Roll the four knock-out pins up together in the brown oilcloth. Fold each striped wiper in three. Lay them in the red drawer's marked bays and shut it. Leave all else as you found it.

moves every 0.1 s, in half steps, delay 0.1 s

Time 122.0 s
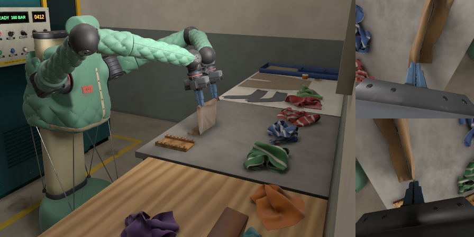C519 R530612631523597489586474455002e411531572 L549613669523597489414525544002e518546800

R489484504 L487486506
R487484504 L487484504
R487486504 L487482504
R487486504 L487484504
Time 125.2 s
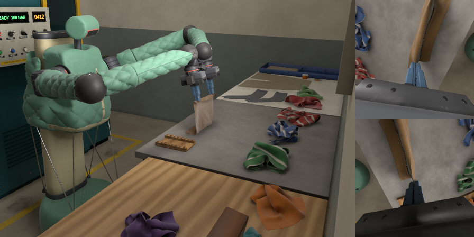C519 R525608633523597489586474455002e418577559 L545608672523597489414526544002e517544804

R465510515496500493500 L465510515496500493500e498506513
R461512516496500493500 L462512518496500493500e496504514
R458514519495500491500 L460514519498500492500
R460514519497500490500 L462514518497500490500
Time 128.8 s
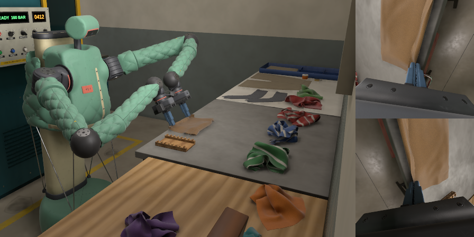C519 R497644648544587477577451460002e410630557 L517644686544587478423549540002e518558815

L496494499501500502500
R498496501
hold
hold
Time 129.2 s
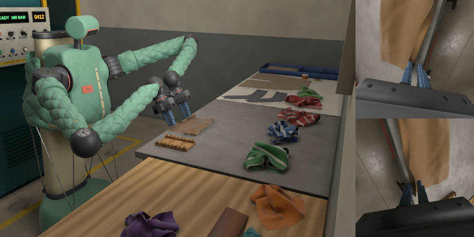C519 R496644648543587478578451460014e411630557 L517644686543588478422548540015e518558816

hold
hold
R489494504504500507500 L491494505504500507500
R483490507509500516507 L484490509509500514507
R486478509511500524500 L485478507513500521500
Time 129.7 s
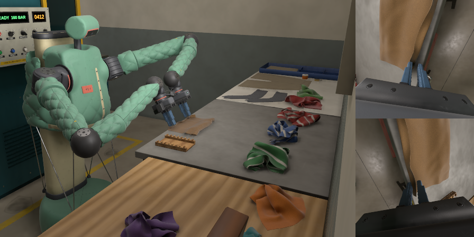C519 R496644648542588479579453460014e411630557 L516644686541589479421546540015e518557816

R494468506515500527513 L490466501515500527507
R505456503515500527500e523468507 L500456494515500529500
R516454497514500525508e524442503 L510454486513500527508
R529460493511500522500e523428499 L523462478511500522500
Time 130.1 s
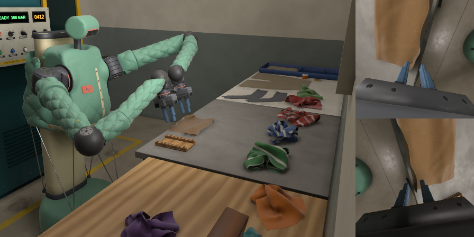C519 R496637649523597488586474456036e416623559 L515637687523597489414525544035e517553814

R538478488510500518507e520436502 L530478474509500516508
R545490484506500513500e515444502 L537492470506500513500
R549498483505500509507e513448502 L541498469505500509507
R550502485504500507500e517466509 L542504468504500507500
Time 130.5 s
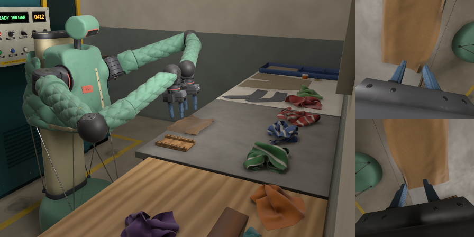C519 R504634647511599494588488455050e419610559 L522634681511599495412512545051e519552806

R550502485504500507508e521476514 L541504469504500507507
R550504485504500507500e522486516 L540502467504500507500
R549502483504500507507 L541502469504500507508
R549504483504500507500 L541504469504500507500e516512449
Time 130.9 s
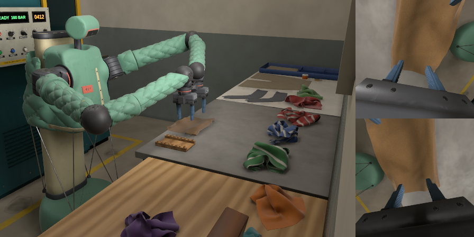C519 R515635644505600497589494454065e423605561 L531635675505600498411505546065e522553798

R547504483504500507503 L541504471502500508503e514512452
R536502487504500505500 L530502476502500506500
R524500490 L520498483501500504500
R510498497500500500500 L508496491
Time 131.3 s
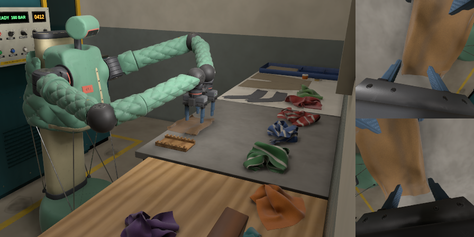C519 R524636641500600500589500454068e427605565 L539636669500600500411500546069e523554792

L501496496
hold
hold
R498504499 L498504501
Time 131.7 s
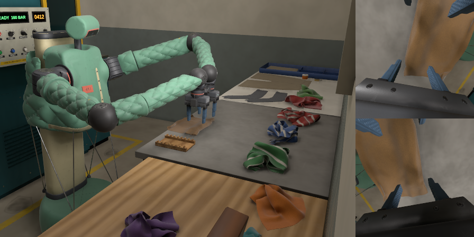C519 R525636640500600500589500454068e427605565 L540636668500600500411499546069e524554791

R498510501 L498510501
R498518501 L498518501
R498522501500502500500 L498520499
R498524499 L498524499
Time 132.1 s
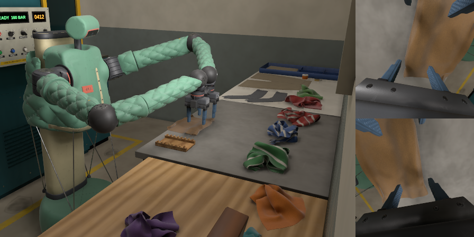C519 R525639640500600500589500454068e427607565 L540639668500600500411500546069e524556791

R498524499 L498524499e508516479
R496524499 L498524499
R496524501500500500497 L498522499500500500497
R498518501 L498518501
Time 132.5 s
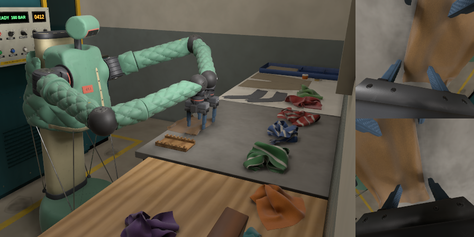C519 R525645640500600500588500453068e426610565 L540645668500600500411499546069e525558790

R498510501 L498510501
hold
hold
R498498499 L498498499
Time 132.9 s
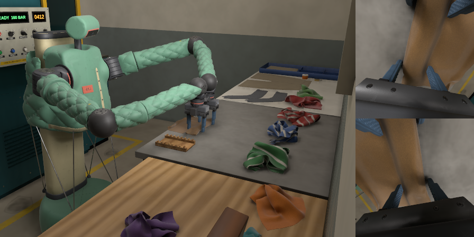C519 R525647640500600500588500453065e426611565 L540647668499600500411499546066e525559790

hold
hold
R498496501
hold
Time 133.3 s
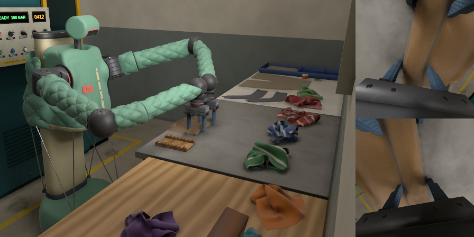C519 R525647640500600500588500453065e426611565 L540647668499600500411499546066e525559790

hold
hold
R498498499500500500496 L498496501500502500496
hold
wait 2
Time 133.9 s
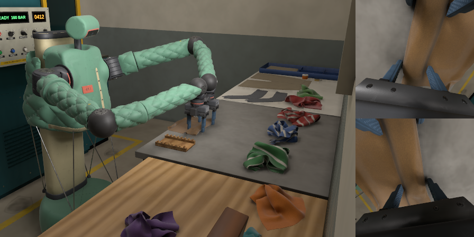C519 R525647640499600500588500453061e426611565 L540647668499600500412499547062e525559790

R498496501500500500495 L498496499502500499493
hold
hold
hold
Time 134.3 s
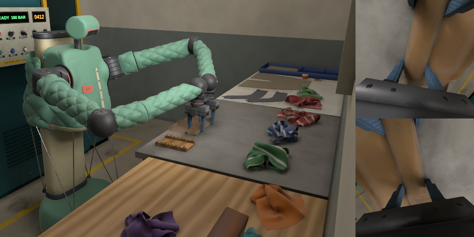C519 R525647641499600500588500453056e426611565 L540647668499600501412499547055e525559789

R498496499502500499495 L498498501499500498497
hold
R496498499500500500494 L496498499500500500493
hold
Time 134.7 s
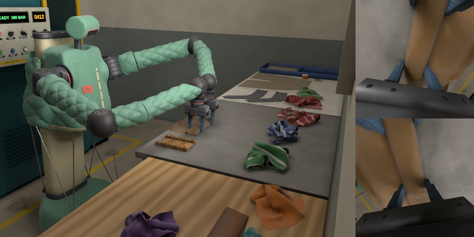C519 R525647640499600501588501453051e426611565 L540647668500600501412500547052e525559790

R498498501499500498490 L498498501500500500490
R498498501499500498490 L500498500500500500490
R498498501500500500497 L499500498500500500496
hold
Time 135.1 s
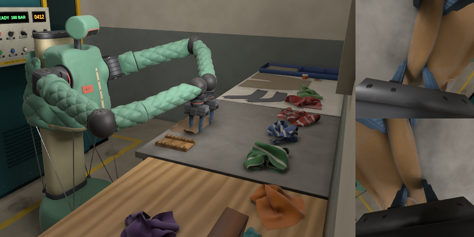C519 R525647640500600500588500453037e426611565 L540648668499600501411499546040e525559789

hold
hold
R498496499500500500492 L496496499500500500490
L496496499500500500490
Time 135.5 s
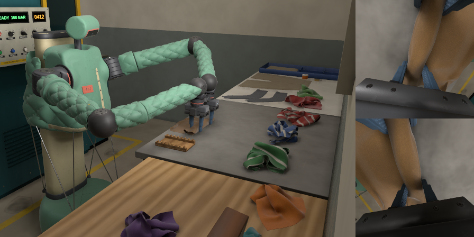C519 R525647640500600500588500453036e426611565 L540648668500600501412499547039e525559790

R498498501500500500490 L498496499500500500490
hold
R496498501502498499490
hold
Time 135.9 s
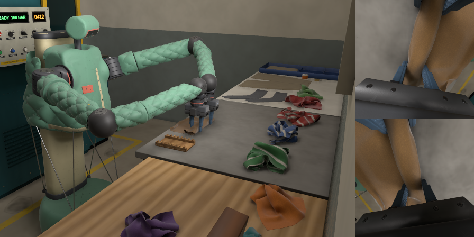C519 R525647640500600499588500453035e426611565 L540648668499600501411499546037e525559789

R498500499502500501490
R498500501501500502493 L498500501499500498492
hold
hold
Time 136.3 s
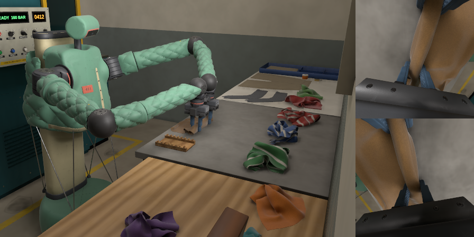C519 R525647640500600500588500453027e426611565 L540647668500600501411499547027e525559789

R498498499
R498498499500500500490 L498498499500500500490
L498498499500500500490
L498498501500500500490
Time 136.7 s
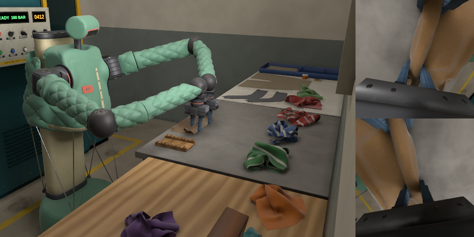C519 R525647640499600500588501453027e426611565 L540647668500600501411499546027e525559790

hold
hold
R498494499 L498494499
R498492499 L498490499
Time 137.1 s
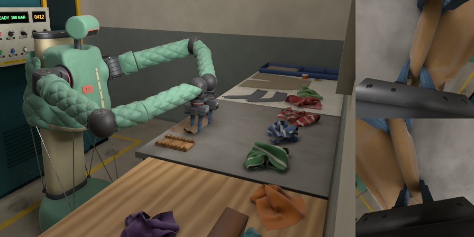C519 R525647640499600500588501453027e426611565 L540647668499600501411499546027e525559790

R498488501 L498488499
R498486501 L498486501
R496484501 L498484501
R496486499 L498484499
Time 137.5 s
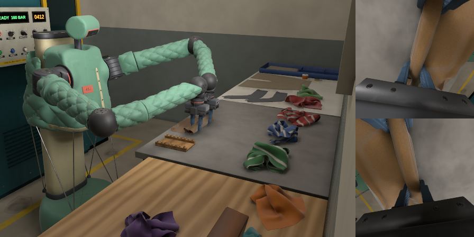C519 R525646641499600500588501453027e426610565 L540646668500600501411499546027e525559790

R498486499 L498484499e502500487
R498488499 L498486499e502498485
R498486501 L498486499
R498486501 L498486499
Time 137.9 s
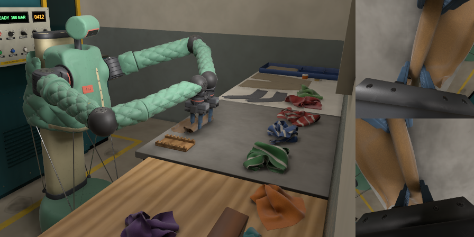C519 R525644640499600500588501453027e426609565 L540644668500600501411499546027e525558790

hold
hold
hold
hold
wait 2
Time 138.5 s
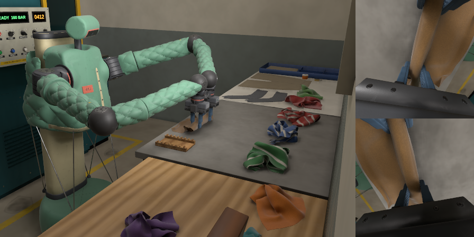C519 R525643641499600500588501453027e427609565 L540643668500600501411499546027e525557790

hold
hold
hold
hold
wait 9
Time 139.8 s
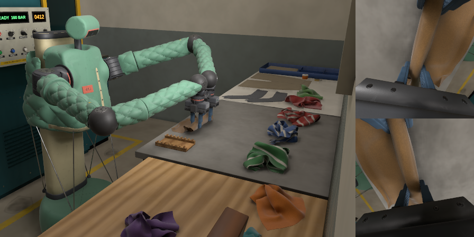C519 R525643641499600500588501453027e427609565 L540643668500600501411499546027e525557790

hold
hold
hold
hold
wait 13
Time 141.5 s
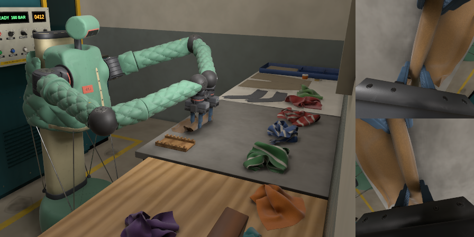C519 R525643641499600500588501453027e427609565 L540643668500600501411499546027e525557790

hold
hold
hold
hold
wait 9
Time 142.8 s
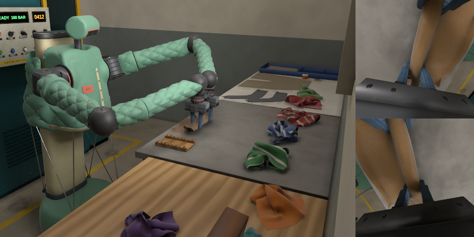C519 R525643640499600500588501453027e427609565 L540643668500600501411499546027e525557790

hold
hold
hold
hold
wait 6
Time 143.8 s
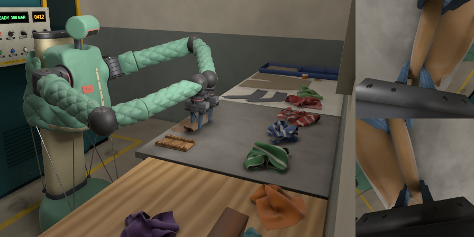C519 R525643641499600500588501453027e427609565 L540643668500600501411499546027e525557790

hold
hold
hold
hold
hold
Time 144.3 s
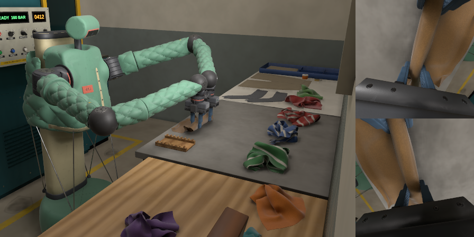C519 R525643641499600500588501453027e427609565 L540643668500600501411499546027e525557790

hold
hold
hold
hold
hold
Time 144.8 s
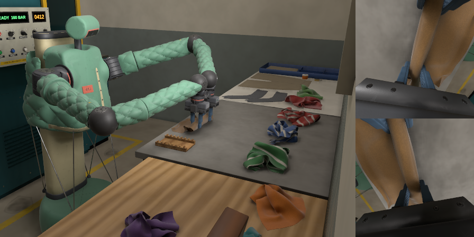C519 R525643641499600500588501453027e427609565 L540643668500600501411499546027e525557790

hold
hold
hold
hold
hold
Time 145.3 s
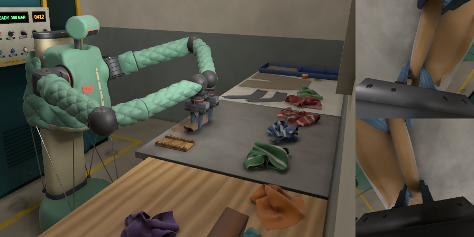C519 R525643641499600500588501453027e427609565 L540643668500600501411499546027e525557790

hold
hold
hold
hold
hold
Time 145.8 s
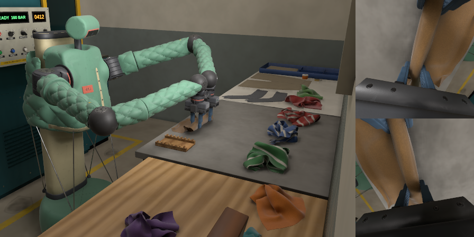C519 R525643641499600500588501453027e427609565 L540643668500600501411499546027e525557790

hold
hold
hold
hold
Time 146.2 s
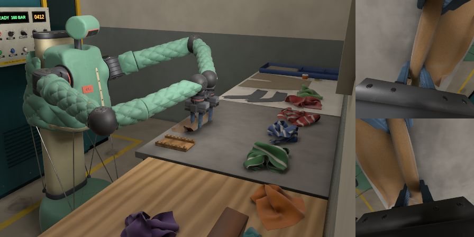C519 R525643641499600500588501453027e427609565 L540643668500600501411499546027e525557790

hold
hold
hold
hold
hold
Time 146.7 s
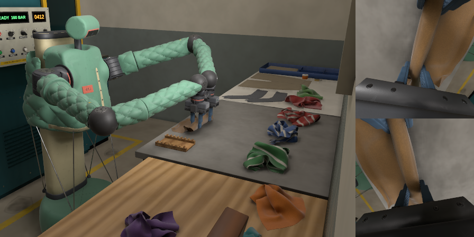C519 R525643641499600500588501453027e427609565 L540643668500600501411499546027e525557790

R501482496 L501480498
R508466491 L508466493
R515450489 L515450489
R521440485e513454509 L521440485e501488475
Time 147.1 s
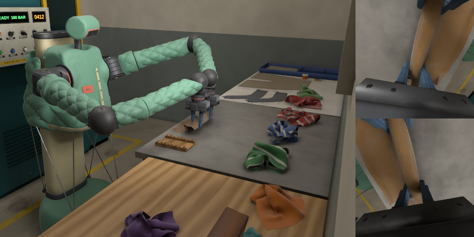C519 R526640640499600500588501453027e427607565 L541640668500600501411499546027e524556790

R524438476e510434505 L525438478e500486466
R525442467e508444506 L526442469e502488458
R525454459 L525452459e504496446
R528460454 L528460454e506498439
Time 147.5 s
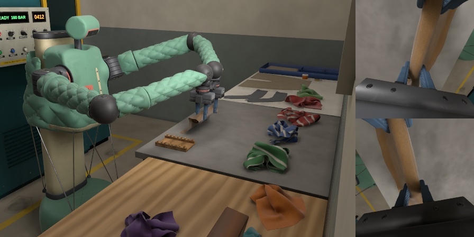C519 R531629635499600500588501453027e428596566 L546629663499600501411499546027e524552786

R530464449 L528466449e507502433
R530468447 L530468447e506504431
R527470446499500498500 L527470446e505506427
R529470445 L527470446e504506425
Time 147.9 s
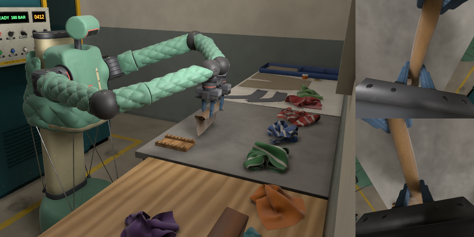C519 R539622624499600500588501453027e429591566 L554622652499600501411499546027e524550772

R527474446 L527474446e502510426
R527476444 L528476441e502516420
R525482440 L525482440e501518416
R525486438 L525486440e499518415
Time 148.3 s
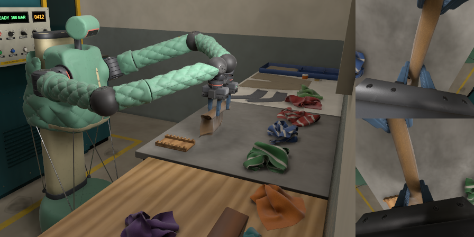C519 R544618614499600500588501453027e429588567 L559618642499600501411499546027e524550763

R524492440 L524492440e497522415
R522494441 L521496439e496528413
R521496439 L521498439e495530409
R521498439 L521498439e493532408
